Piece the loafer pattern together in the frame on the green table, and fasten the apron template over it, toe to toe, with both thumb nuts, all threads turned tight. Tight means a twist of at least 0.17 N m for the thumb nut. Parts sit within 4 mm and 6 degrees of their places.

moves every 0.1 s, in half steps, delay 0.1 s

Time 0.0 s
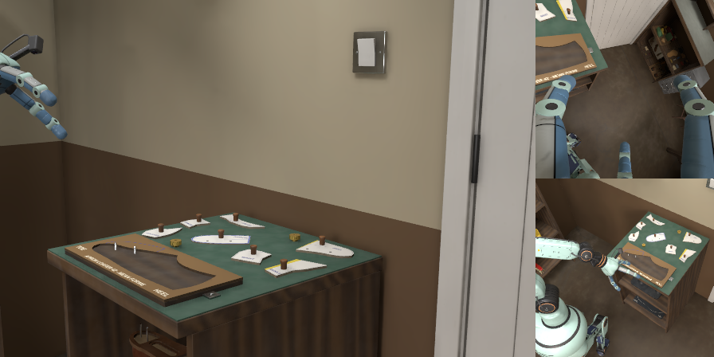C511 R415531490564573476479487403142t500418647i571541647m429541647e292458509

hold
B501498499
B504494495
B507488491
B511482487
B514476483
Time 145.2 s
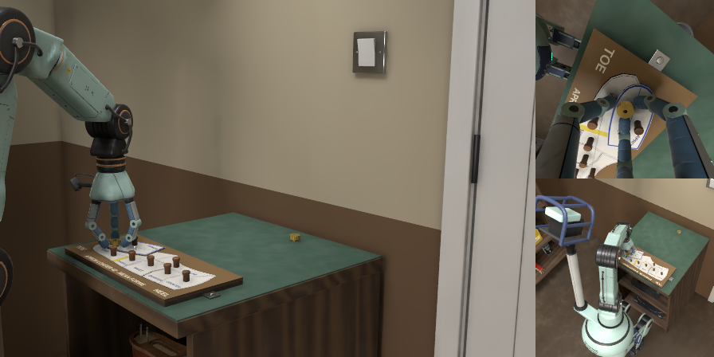C511 R425599575500600501575499567028t500478647i519511646m481511646e397497502

Rt500505500i496497500m504498500
Rt500501499i499499499m501499499
Rt500510495i487492493m513493493
Rt500519489i476486483m525486483
Rt500525485i469482476m531482476
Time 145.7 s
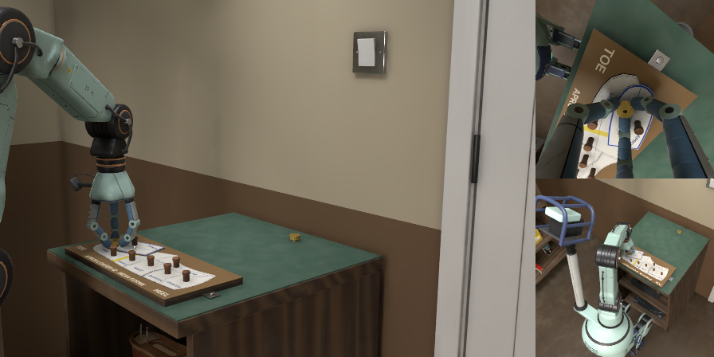C511 R425599575500600501575499566019t500483646i515509646m484509646e397497502

Ri470483477m530483477
hold
R500498500500504500500
R500498500500510500500t500523486
R500498500500516500500
R500498500500518500500
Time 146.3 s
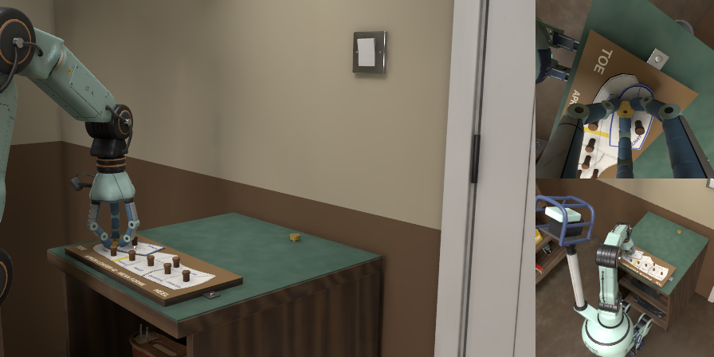C511 R425599575500600500578499563017t500484645i515508646m486509645e397497502

R500498500500518500500
R500498500500518500500
R499498501500518500500i469486477m527480478
R499498501500518500500
R499498501500514500500
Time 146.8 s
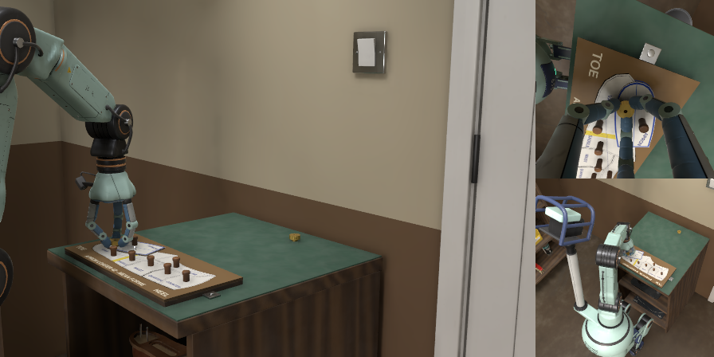C511 R425599575500600500587500549017t500484645i516506645m487511645e397497502

Ri467488477
Rm525478478
hold
Ri466489477m525477478
R500498503500506500500
R500498503500512500500
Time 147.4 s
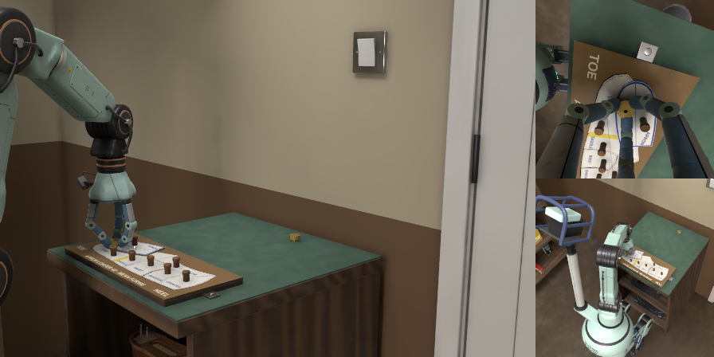C511 R425599575500600500590500545017t500484645i516506646m487511645e397497502

R499498501500516500500i466490477m524476478
R499498501500518500500
R500498503500518500500i465491477m524475478
R500498500500518500500
R501498499500518500500i467493478m524473477
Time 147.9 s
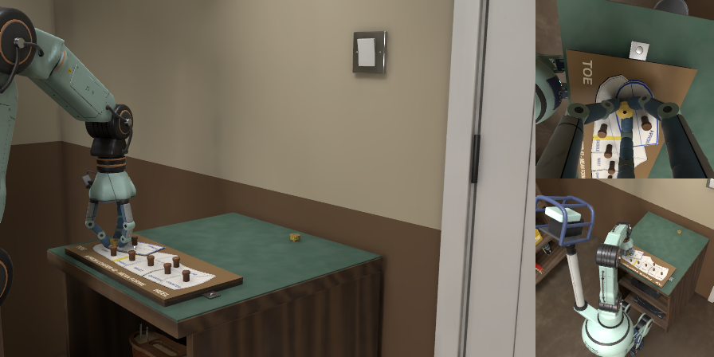C511 R425599575500600500595500530017t500484645i515505645m487512646e398497502

R501498499500518500500
R501498499500514500500t501523486i466495478m523472477
hold
Rt501523486i466497479m522470477
hold
Rt501524486i465498479m522469477
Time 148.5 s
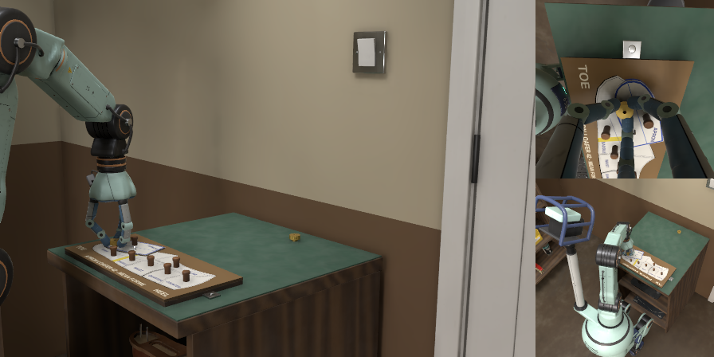C511 R425599575500600500598500522017t500484645i515504645m487512646e398497502

R500498497500506500500
R500498497500512500500t501524486i465499479m522468476
R501498499500518500500
R501498499500520500500t501522487i464499478m526474476
R508500497500514500500i471485478m523504489
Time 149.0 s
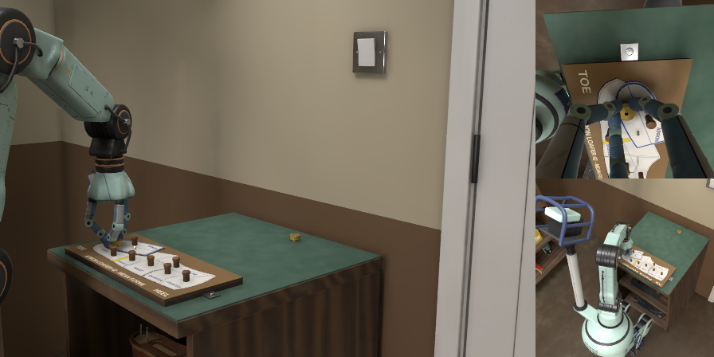C511 R423599576500600500599500513011t500489644i512507645m490488637e398497502

hold
R509496487499502499500t500518490i475485480m523505490
R511498488
hold
Rt500508495i490498494m511500494
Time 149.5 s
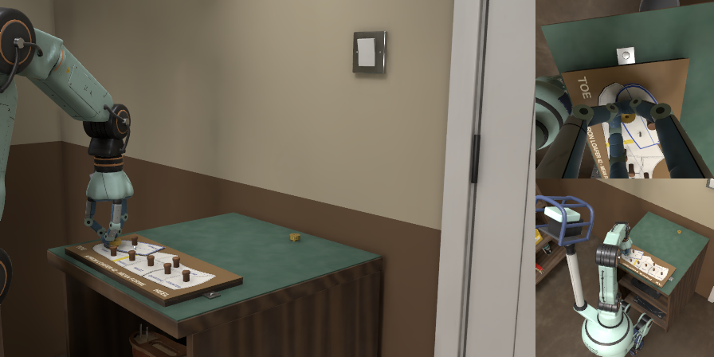C511 R423599577500600500600500508004t500492643i506496640m492488638e398497502

Rt500499500i503504502m500499499
Rt500497500i504505502m498501500
Rt500497499i505506502m497503500
Rt500492500i511510503m492511503
Rt500489501i513514505m491517506
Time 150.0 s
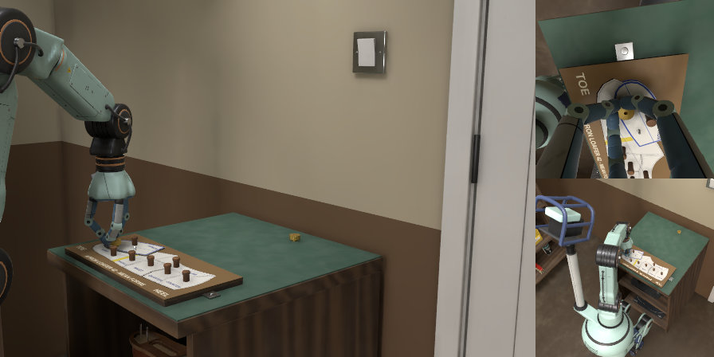C511 R424599576500600500600500508016t500485644i513495641m487488639e398497502

Rt500488502i511521505m490517507
Rt500494502i506514503m493521506
Rt500499501i500506501
Ri498499500m499506501
R500494500m501500500
